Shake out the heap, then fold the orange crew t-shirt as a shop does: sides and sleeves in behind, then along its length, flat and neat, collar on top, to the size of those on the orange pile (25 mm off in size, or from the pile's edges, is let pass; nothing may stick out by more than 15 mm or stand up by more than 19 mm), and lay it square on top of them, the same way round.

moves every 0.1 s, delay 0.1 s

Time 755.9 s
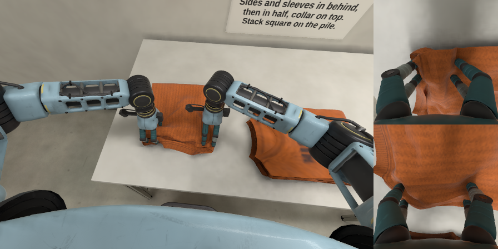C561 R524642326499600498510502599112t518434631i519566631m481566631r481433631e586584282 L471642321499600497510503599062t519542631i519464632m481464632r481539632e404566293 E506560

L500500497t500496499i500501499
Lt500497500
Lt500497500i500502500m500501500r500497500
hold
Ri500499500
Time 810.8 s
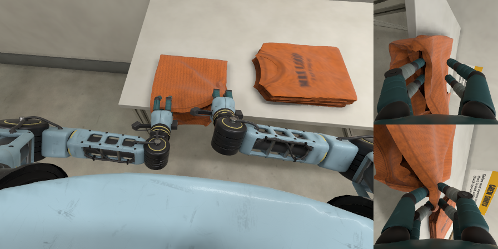C567 R530620326508558581505419558001t518493633i519510633m481510633r481493633e600590267 L483632326501545589500411545040t519528631i519472631m481473631r481528631e408592279 E506566

L501500512491501500500e498490509
L501499510492501500500
L501498509493500500500
hold
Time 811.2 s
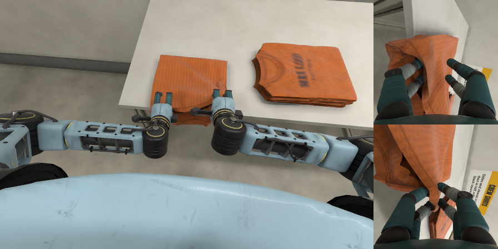C567 R530621326508558581505419558001t518493633i519510633m481510633r481493633e600590267 L483633330502553585501415553040t519528631i519472631m481472631r481528631e407589281 E506566

hold
L500499500499500500500
hold
hold
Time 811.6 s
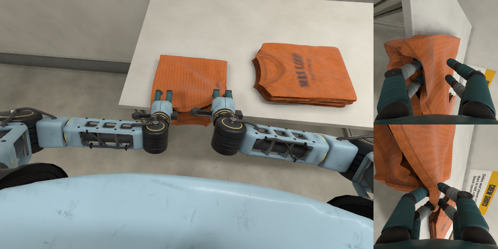C567 R530621326508558581505419558001t518493633i519510633m481510633r481493633e600590267 L483633331502556583501417556040t519528631i519472631m481472631r481528631e407588282 E506566

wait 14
Lt500499500i500501500m500502500r500499500
L500500499t500495500i500505500m500505500r500495500
L500501499500501501500m500505500
L500502498t500495500i500505500m500505500r500495500
L500502498t500495500i500505500m500505500r500495500
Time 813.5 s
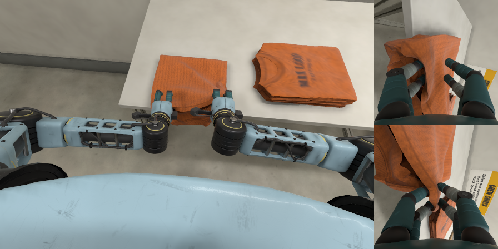C567 R530621326508558581505419558001t518493633i519510633m481510633r481493633e600590267 L483633331502556583502417556032t519524631i519476631m481477631r481524631e407588282 E506566

L500502497t500495500i500505500m500505500r500495500
L500502497t500495500i500505500m500505500r500495500
L500502496t500495500i500505500m500505500r500495500
L500502497t500495500i500505500m500505500r500495500
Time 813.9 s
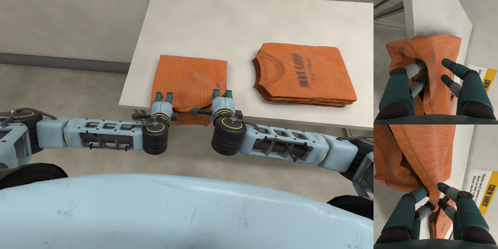C567 R530621326508558581505419558001t518493633i519510633m481510633r481493633e600590267 L483634330502556583502417556021t519518631i519481631m481482631r481518631e407588282 E506566

L500502497t500495500i500505500m500505500r500495500
L500503497t500495500i500505500m500505500r500495500
L500503496t500495500i500505500m500505500r500495500
Lt500495500i500505500m500505500r500495500
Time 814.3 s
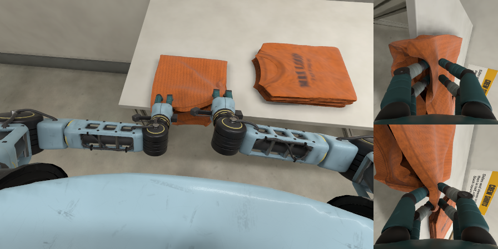C567 R530621326508558581505419558001t518493633i519510633m481510633r481493633e600590267 L483635330502556583502417556009t519512631i519487631m481488631r481513631e407588281 E506566

L500502497t500495500i500505500m500505500r500495500
L500502497t500495500i500505500m500506500r500495500
L500502497t500495500i500505500m500506500r500495500
L500502497t500494500i500506500m500506500r500494500
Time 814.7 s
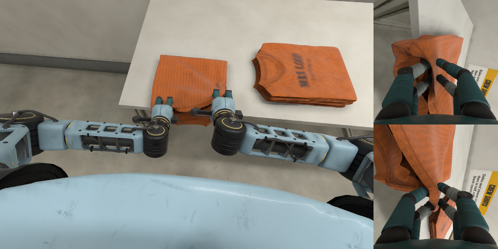C567 R530621326508558581505419558001t518493633i519510633m481510633r481493633e600590267 L483636329502556583502417556000t519507632i519491632m481492632r481509632e407589281 E506566

Lt500493499i500507499m500508499r500492499
Lt500496498i500504498m500506498r500493498
Lt500487494i500517492m500518492r500482492
L500498499t500479489i500529484m500529483r500471483
L500494499t500474485i500536477m500537475r500464475
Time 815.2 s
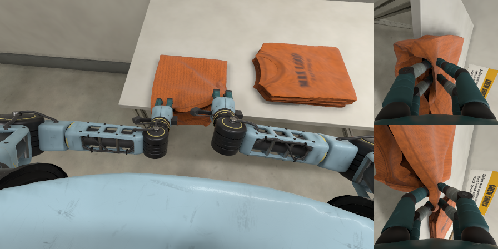C567 R530621326508558581505419558001t518493633i519510633m481510633r481493633e600590267 L483636329502556583502417556000t519506633i519491633m481492634r481508633e407589281 E506566

L500489499
L500482500
L500478501
R500500500499500500500 L500474503
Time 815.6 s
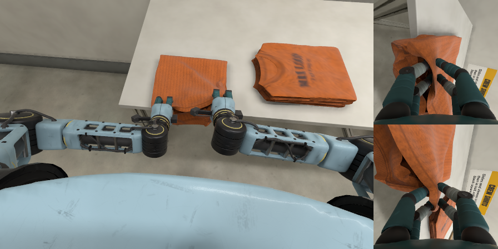C567 R530621326508558581505419558001t518493633i519510633m481510633r481493633e600590267 L483632329502556583502417556000t519505633i519491633m481492634r481508633e407588282 E506566

L500471503
L500472502m500537474
L500472502i500536476
L501475502
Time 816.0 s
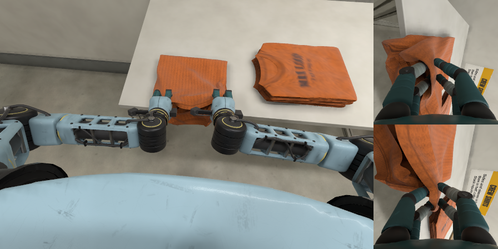C567 R530621326508559580505419559001t518493633i519510633m481510633r481493633e600590267 L483623329502556583502417556000t519502631i519490633m481492634r481508633e406586283 E506566

L500480501
L500488500
hold
L500497499
